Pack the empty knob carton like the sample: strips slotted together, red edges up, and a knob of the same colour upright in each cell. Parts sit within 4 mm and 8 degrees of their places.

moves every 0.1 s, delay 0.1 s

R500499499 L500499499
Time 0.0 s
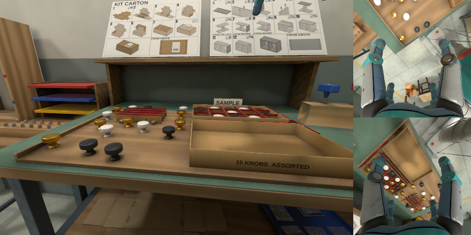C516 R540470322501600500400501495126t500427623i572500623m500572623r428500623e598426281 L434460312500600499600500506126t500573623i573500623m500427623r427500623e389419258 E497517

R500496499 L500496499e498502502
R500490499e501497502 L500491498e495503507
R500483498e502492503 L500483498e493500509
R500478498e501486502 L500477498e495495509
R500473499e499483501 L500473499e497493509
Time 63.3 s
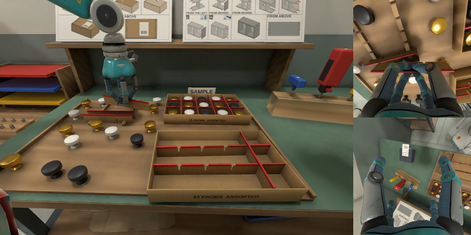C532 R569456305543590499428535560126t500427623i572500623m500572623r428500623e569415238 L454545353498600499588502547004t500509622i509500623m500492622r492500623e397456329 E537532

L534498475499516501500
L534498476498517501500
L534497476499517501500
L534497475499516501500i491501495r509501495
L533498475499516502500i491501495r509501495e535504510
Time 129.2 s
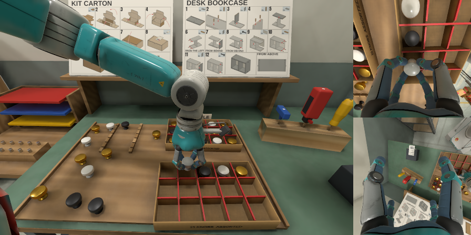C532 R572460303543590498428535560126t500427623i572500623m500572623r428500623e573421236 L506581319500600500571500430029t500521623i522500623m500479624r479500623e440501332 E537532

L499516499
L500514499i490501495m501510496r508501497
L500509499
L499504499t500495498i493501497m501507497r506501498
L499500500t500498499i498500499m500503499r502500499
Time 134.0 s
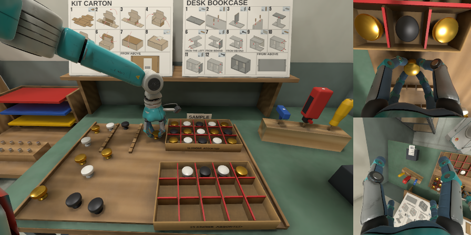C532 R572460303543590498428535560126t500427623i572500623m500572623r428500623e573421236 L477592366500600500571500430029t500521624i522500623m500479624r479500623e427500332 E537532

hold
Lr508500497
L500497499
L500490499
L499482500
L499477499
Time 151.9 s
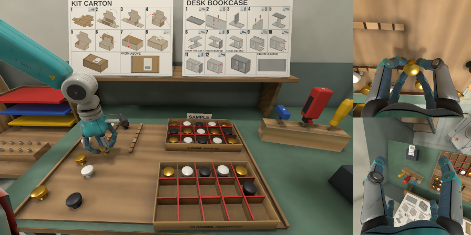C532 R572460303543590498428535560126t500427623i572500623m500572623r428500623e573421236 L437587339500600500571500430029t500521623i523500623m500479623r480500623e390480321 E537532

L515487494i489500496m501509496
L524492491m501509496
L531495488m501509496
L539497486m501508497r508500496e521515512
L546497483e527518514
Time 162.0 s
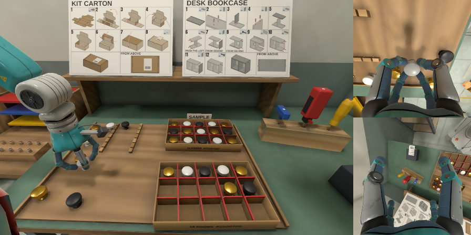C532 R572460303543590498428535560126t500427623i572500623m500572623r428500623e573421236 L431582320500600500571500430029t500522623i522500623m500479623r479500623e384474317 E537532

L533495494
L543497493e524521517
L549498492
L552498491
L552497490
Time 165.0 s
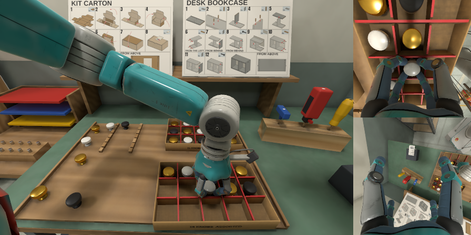C532 R572460303543590498428535560126t500427623i572500623m500572623r428500623e572421236 L519590306501600500571500430029t500522623i522500623m500479623r479500623e454512325 E537532

Lt500502500i502500500m500498500r498500500
Lt500502500
hold
L500498500500500501500
hold
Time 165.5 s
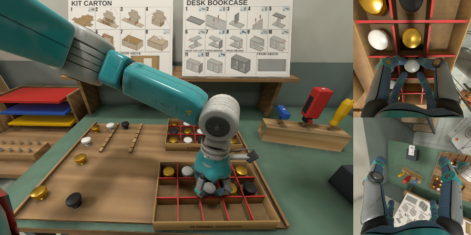C532 R572460303543590498428535560126t500427623i572500623m500572623r428500623e572421236 L519589306500600500571500430034t500524623i524500623m500477623r477500623e454512325 E537532

Lm500499500r499500500
L499499499
hold
hold
L500498500
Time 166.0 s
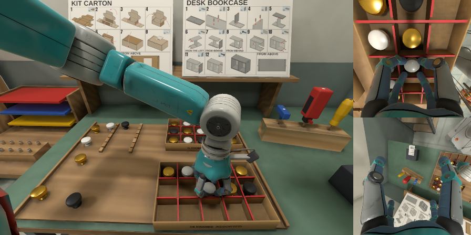C532 R572460303543590498428535560126t500427623i572500623m500572623r428500623e573421236 L519589306500600500571500430035t500524623i524500623m500476623r476500623e454512325 E537532

L499491500
L499485500
L495484500
L490487502
L480491505
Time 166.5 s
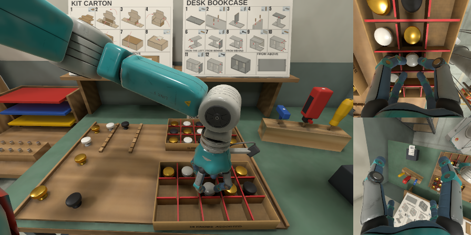C532 R572460303543590498428535560126t500427623i572500623m500572623r428500623e572421236 L518584306500600500571500430035t500524623i524500623m500476623r476500623e453510327 E537532

L471495507t500501500i501500500m500499500r499500500
L462498509
L455499511
L451499513m500499500r499500500
L450499513t500501500i501500500m500499500r499500500
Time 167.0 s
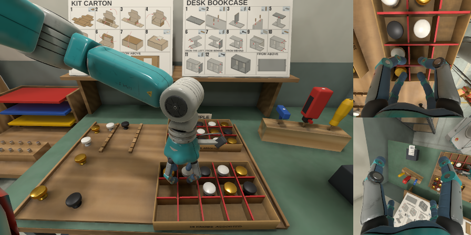C532 R572460303543590498428535560126t500427623i572500623m500572623r428500623e572421236 L499582311500600500571500430037t500525623i525500623m500475623r475500623e437505330 E537532

L450499513e455482500
L450500513501500500500i501500500m500499500r499500500e456479498
L450500513
L450499513t500501500i501500500m500499500r499500500
L450499513
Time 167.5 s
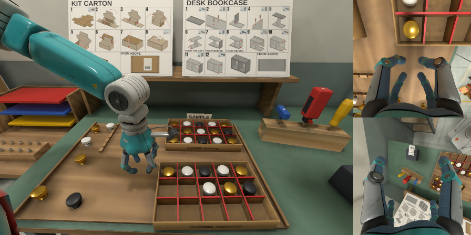C532 R572460303543590498428535560126t500427623i572500623m500572623r428500623e573421236 L474583318500600500571500430039t500526623i526500623m500474623r474500623e412495330 E537532

L450499513i501500500m500499500r499500500
L450499513
L450499513t500501500i501500500m500499500r499500500
L450500513m500499500r499500500
L451500513i501500500m500499500r499500500
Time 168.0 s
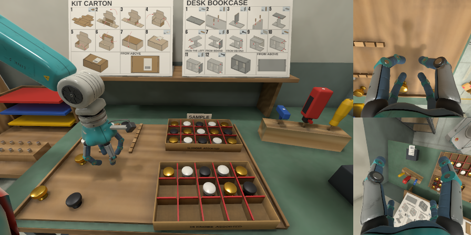C532 R572460303543590498428535560126t500427623i572500623m500572623r428500623e573421236 L444583326500600500571500430041t500527623i527500623m500473623r473500623e392482323 E537532

L452499513r499500500
L455499512
L463501510
L472502507
L482504504
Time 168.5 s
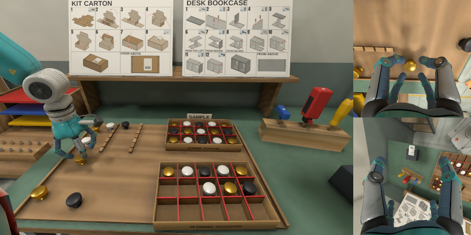C532 R572460303543590498428535560126t500427623i572500623m500572623r428500623e573421236 L421583332500600500571500430042t500528623i528500623m500472623r472500623e383471316 E537532

L491505502
L497504501
L500502500
L500501499
hold
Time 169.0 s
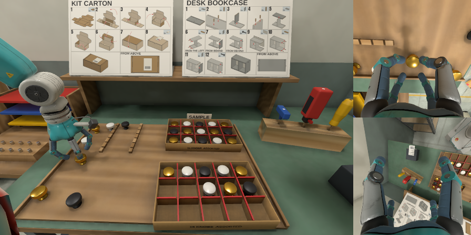C532 R572460303543590498428535560126t500427623i572500623m500572623r428500623e573421236 L417586333500600500571500430042t500528623i528500623m500472623r472500623e382471315 E537532

hold
hold
L500506499t500497499i496500499m500503499r503500499
L500513498t500493497i491500497m500509497r508500497
L499514498t500498499i497500499m500503499r502500499e506512505
L499510499t500501501i501500501m500499501r499500501
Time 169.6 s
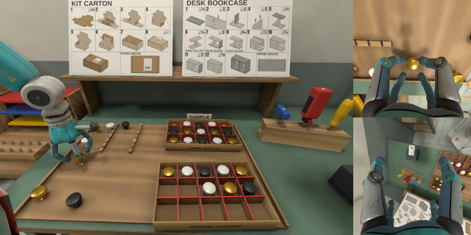C532 R572460303543590498428535560126t500427623i572500623m500572623r428500623e573421236 L417589333500600500571500430037t500525622i525500622m500475622r474500622e383474316 E537532

L500505500i504500502r497500502
L500502499t500502501i503500501
hold
Lt500495500i496500500m500504500r504500500
Li495500500m500505500r505500500
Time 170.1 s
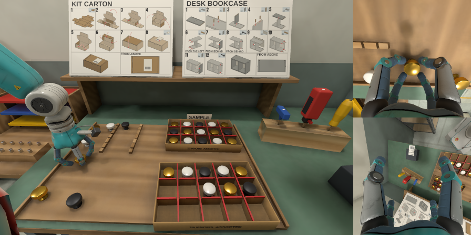C532 R572460303543590498428535560126t500427623i572500623m500572623r428500623e573421236 L417593333500600500571500430039t500526623i526500623m500474623r474500623e384477317 E537532

L499499500t500495500m500505500r505500500
Lt500494500i495500500m500505500r505500500
Lt500500499i500500499m500501500r505500500
Lt500496498i495500498m500505498r505500498
Lt500493497i490500496m500510496r509500496
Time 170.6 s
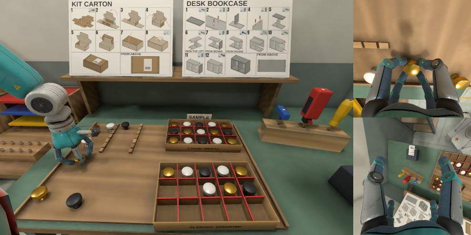C532 R572460303543590498428535560126t500427623i572500623m500572623r428500623e573421236 L417593333500600500571500430031t500522624i523500623m500478624r478500624e384477317 E537532

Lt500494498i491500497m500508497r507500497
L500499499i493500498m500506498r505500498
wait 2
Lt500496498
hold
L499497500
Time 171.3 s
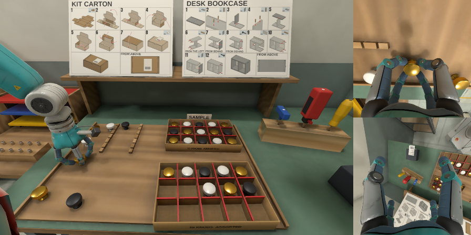C532 R572460303543590498428535560126t500427623i572500623m500572623r428500623e573421236 L417593333500600500571500430029t500521623i522500623m500479623r479500623e384477317 E537532

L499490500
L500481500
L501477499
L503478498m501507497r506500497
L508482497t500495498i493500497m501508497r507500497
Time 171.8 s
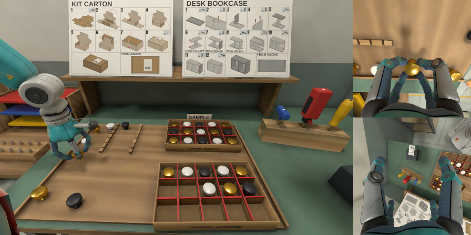C532 R572460303543590498428535560126t500427623i572500623m500572623r428500623e573421236 L417585332500600500571500430030t500521623i522500623m500478623r479500623e383472316 E537532

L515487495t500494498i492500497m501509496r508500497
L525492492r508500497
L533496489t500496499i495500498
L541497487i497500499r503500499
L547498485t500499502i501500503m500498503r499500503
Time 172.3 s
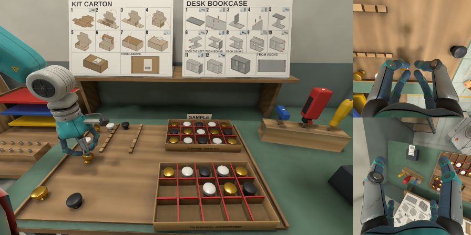C532 R572460303543590498428535560126t500427623i572500623m500572623r428500623e573421236 L428581329500600500571500430015t500516621i515500620m500487620r486500620e384471317 E537532

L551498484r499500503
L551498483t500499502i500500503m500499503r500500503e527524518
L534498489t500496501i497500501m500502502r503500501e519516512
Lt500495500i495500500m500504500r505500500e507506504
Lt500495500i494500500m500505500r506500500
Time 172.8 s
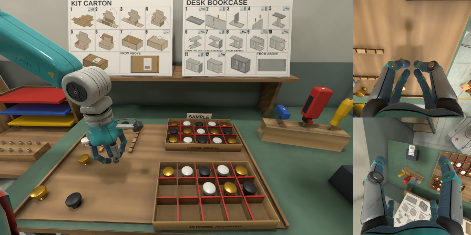C532 R572460303542591498428535560126t500427623i572500623m500572623r428500623e572421236 L453580322500600500571500430014t500513623i514500624m500486624r487500624e395483324 E537532

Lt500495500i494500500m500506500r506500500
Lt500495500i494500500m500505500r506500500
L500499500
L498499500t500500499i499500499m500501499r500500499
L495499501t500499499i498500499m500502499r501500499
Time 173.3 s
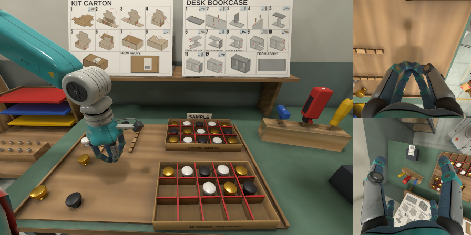C532 R572459303543590498428535560126t500427623i572500623m500572623r428500623e572421236 L453580322500600500571500430003t500508624i508500624m500491624r492500625e395483325 E537532

L491499502t500503499i502500499m500499499r498500499
L488500503t500501500i500500499m500501500r500500499
L486500504t500505500i505500499m500495500r495500499
L483500505t500503500i503500500m500497500r497500500
L481501506t500508500i509500500m500492500r491500500
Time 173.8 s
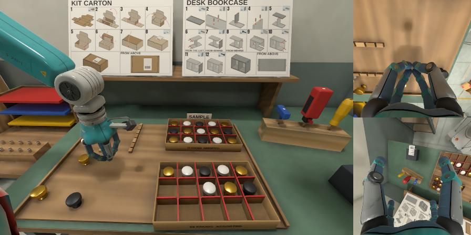C532 R572459303543590498428535560126t500427623i572500623m500572623r428500623e572421236 L447580324500600500571500430008t500511623i510500623m500490623r490500623e392480323 E537532

L478501506t500505500i505500500m500495500r495500500
L476501507t500507500i508500500m500492500r492500500
L475501508t500505500
L475501508t500507500i508500500m500492500r492500500
L476501508t500506500
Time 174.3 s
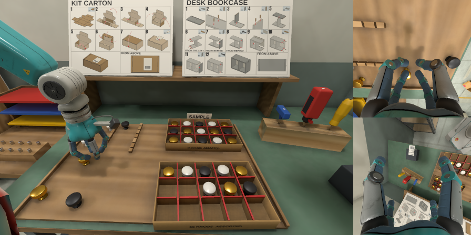C532 R572459303543590498428535560126t500427623i572500623m500572623r428500623e572421236 L434581328500600500571500430026t500520623i519500623m500481623r481500623e387475319 E537532

L478501506t500507500i508500500m500492500r492500500
L480501506t500505500
L483502505
L486502504
L489502503
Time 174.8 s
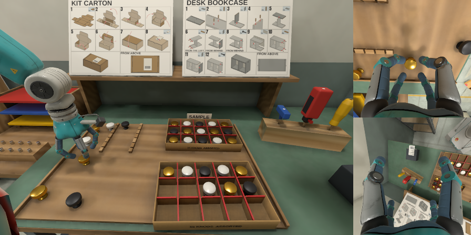C532 R572459303543590498428535560126t500427623i572500623m500572623r428500623e572421236 L424583331500600500572500430042t500528623i528500623m500473623r473500623e384471316 E537532

L492502502
L495503501
L498503500
L500503500
hold
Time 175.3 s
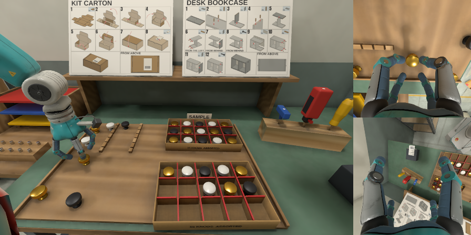C532 R572459303543590498428535560126t500427623i572500623m500572623r428500623e572421236 L421585332500600500571500430042t500528623i528500623m500472623r472500623e383471316 E537532

L500500499
L499500499
hold
hold
L500500500t500498500i499500500m500501500r501500500
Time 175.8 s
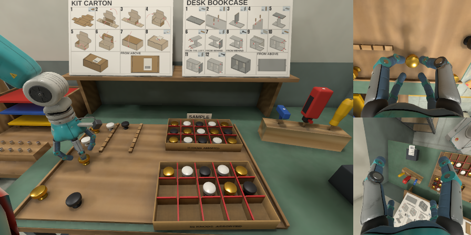C532 R572459303543590498428535560126t500427623i572500623m500572623r428500623e572421236 L421585332500600500571500430042t500528623i528500623m500472623r472500623e383472316 E537532

L500506499t500496499i496500499m500504499r504500499
L500512498t500493498i491500497m500509497r509500497
L500514498t500500499i499500500m500501500r501500500
L500511499t500502501
L500505500t500503501
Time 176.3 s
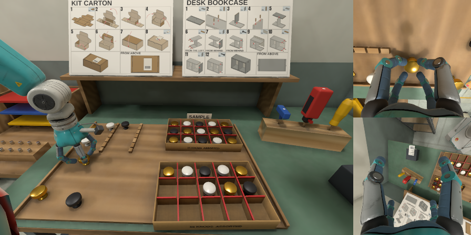C532 R572459303543590498428535560126t500427623i572500623m500572623r428500623e572421236 L421591332500600500571500430034t500524622i524500622m500477622r477500622e384476317 E537532

Li502500501
hold
L500499499t500496500i496500500m500504500r504500500
Lt500495500i495500500
Lt500495500i495500500m500505500r505500500
Lt500495500i495500500m500505500r505500500
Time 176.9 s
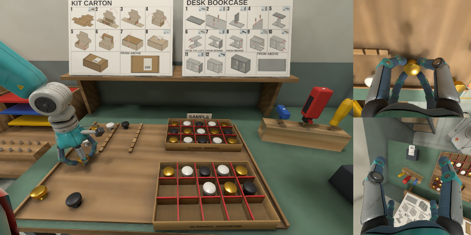C532 R572459303543590498428535560126t500427623i572500623m500572623r428500623e572421236 L421592332500600500571500430032t500523623i523500623m500477623r477500623e385478317 E537532

Lt500499500i499500500m500501500r501500500
Lt500496498i494500497m500505498r505500498
Lt500494497i490500496m500509496r509500496
hold
Li491500497m500508497
Lr508500497
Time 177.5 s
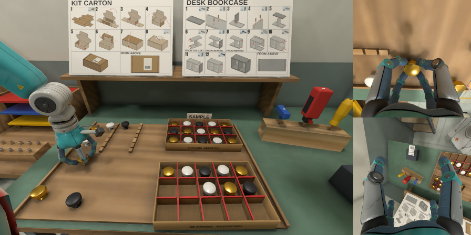C532 R572459303543590498428535560126t500427623i572500623m500572623r428500623e572421236 L421592332500600500571500430029t500521623i522500623m500479623r479500623e385478317 E537532

hold
L500497500
L499490500
L499482500
L501478499
L503478498
L508482497
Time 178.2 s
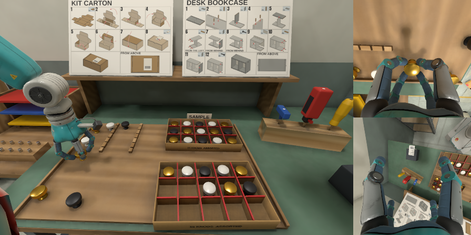C532 R572459303543590498428535560126t500427623i572500623m500572623r428500623e572421236 L421585332500600500571500430029t500521623i522500623m500479623r479500623e383473316 E537532

L515487495
L523491493
L531495490e510510510
L540497487e515516513
L546497485e519520515
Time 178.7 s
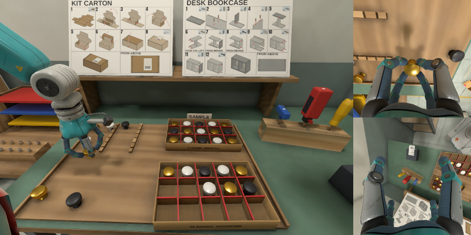C532 R572459303543590498428535560126t500427623i572500623m500572623r428500623e573421236 L433580328500600500571500430029t500521623i522500623m500479623r479500623e385472318 E537532

L549497484
L550497484
L550498483
L550497483
L550497484
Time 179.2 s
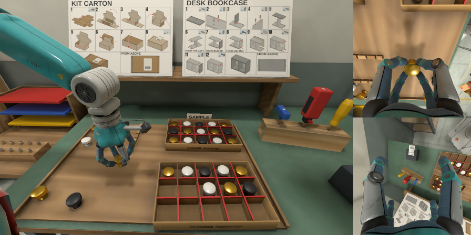C532 R572460303543590498428535560126t500427623i572500623m500572623r428500623e573421236 L460580320500600500571500430029t500521623i522500623m500479623r479500623e398486326 E537532

L550497484
L551497483e545522510
L550498483e547520507
L548498484e546518503
L546497484499500499500e544515500
